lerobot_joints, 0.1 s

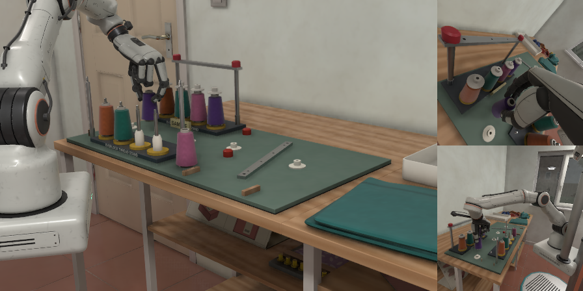R joints -76 46 57 -71 112 78, 352 613 118, 0 0 -100, 82 -58 0, 33, tips 22 38 176, 33 92 178, 9 92 178, -14 57 85, -30 57 77. Torso joints 424. Base. Camera 281 -1173 466, 15 95 -28, 99 -17 -3
{"j1.pos": -75.7, "j2.pos": 45.9, "j3.pos": 56.8, "j4.pos": -70.7, "j5.pos": 112.0, "j6.pos": 77.9, "grip.pos": 24, "thumb_x.pos": 21.7, "thumb_y.pos": 38.0, "thumb_z.pos": 176.2, "index_x.pos": 33.4, "index_y.pos": 92.1, "index_z.pos": 177.9, "middle_x.pos": 9.0, "middle_y.pos": 92.0, "middle_z.pos": 177.7, "ring_x.pos": -13.5, "ring_y.pos": 57.5, "ring_z.pos": 85.0, "little_x.pos": -29.6, "little_y.pos": 57.1, "little_z.pos": 76.7, "t1.pos": 424.4, "forward.pos": 0.0, "left.pos": 0.0, "turn_left.pos": 0.0}

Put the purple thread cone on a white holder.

{"j1.pos": -74.9, "j2.pos": 37.5, "j3.pos": 66.7, "j4.pos": -69.7, "j5.pos": 109.7, "j6.pos": 79.3, "grip.pos": 13, "thumb_x.pos": 21.7, "thumb_y.pos": 52.0, "thumb_z.pos": 173.2, "index_x.pos": 33.2, "index_y.pos": 86.2, "index_z.pos": 175.9, "middle_x.pos": 9.0, "middle_y.pos": 85.1, "middle_z.pos": 175.7, "ring_x.pos": -14.5, "ring_y.pos": 58.5, "ring_z.pos": 81.0, "little_x.pos": -29.6, "little_y.pos": 58.1, "little_z.pos": 73.7, "t1.pos": 424.5, "forward.pos": 0.0, "left.pos": 0.0, "turn_left.pos": 0.0}
